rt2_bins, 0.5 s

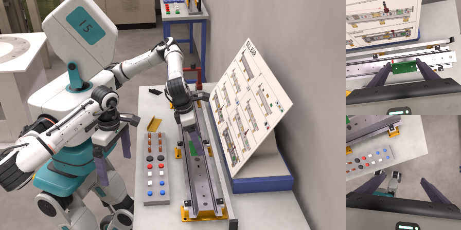R 350 -224 231, 0 1 -100, 0 -100 -1, 128. L 528 61 171, 26 14 -95, 46 -89 -1, 89. Base. Camera 873 -921 982, -35 76 -55, 92 40 -3

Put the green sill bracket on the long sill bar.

0 119 48 123 128 128 128 0 168 65 107 128 128 128 97 128 128 128
